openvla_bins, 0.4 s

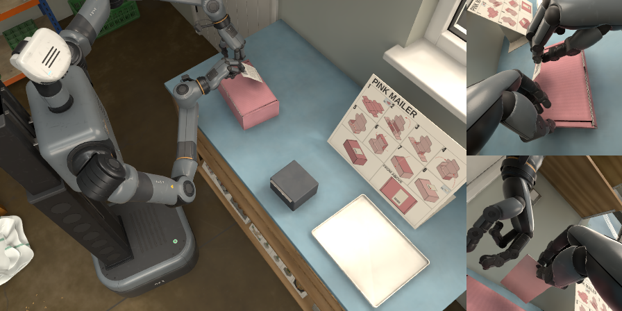R 20 -309 1470, 79 -10 60, 40 -67 -63, 0, tips 17 42 123, 24 55 124, 6 52 124, -14 43 57. L -11 -370 1546, -8 43 90, -83 -53 18, 20, tips 17 -29 123, 25 -65 124, 6 -65 125, -13 -40 67. Base. Camera 1288, -7 -51 -86

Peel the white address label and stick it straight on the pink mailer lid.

114 152 153 129 125 125 0 128 128 128 128 128 128 128 128 128 128 128 128 128 128 128 128 128 128 53 128 128 128 128 128 128 128 128 128 128 128 128 128 128 128
